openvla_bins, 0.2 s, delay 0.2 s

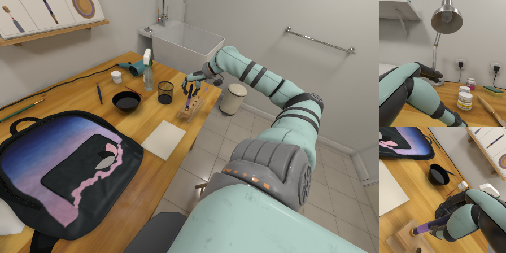R 2 -147 617, -17 63 76, -95 -31 4, 19, tips 12 24 105, 21 56 105, 5 55 105. L -523 445 52, -37 -42 83, 82 28 50, 81, tips 13 10 103, 18 -89 104, 3 -89 105. Base. Head -55 43. Camera 533, 18 -63 -76

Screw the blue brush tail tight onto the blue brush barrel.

128 128 128 141 82 73 59 128 128 128 128 128 128 128 128 128 128 128 128 128 128 128 255 128 128 128 128 128 128 128 128 128 128 128 128 128 128
